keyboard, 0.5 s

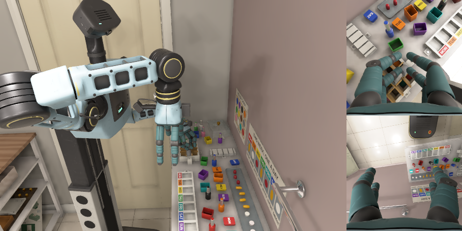R -25 376 546, 0 100 0, 14 0 99, 112, tips 19 -66 131, 19 66 131, -19 66 131, -19 -66 131. L 52 741 1053, 40 81 -43, -72 -1 -70, 8, tips 18 12 131, 19 -13 131, -19 -12 130, -19 13 130. Base. Camera 831, -2 46 89, 100 5 0

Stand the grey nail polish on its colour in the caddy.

L> r20 w23 k20 e1 z22 thumb 0 3 0 index 0 -1 1 middle 0 -3 0 ring 0 2 0
